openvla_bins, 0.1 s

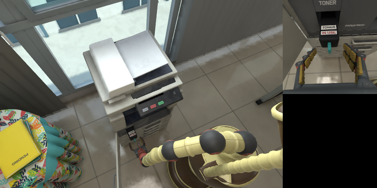R -50 422 1570, -31 -28 91, 91 -37 19, 92. Camera 1635, 1 -46 -89

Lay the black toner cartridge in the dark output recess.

125 123 131 130 128 128 177
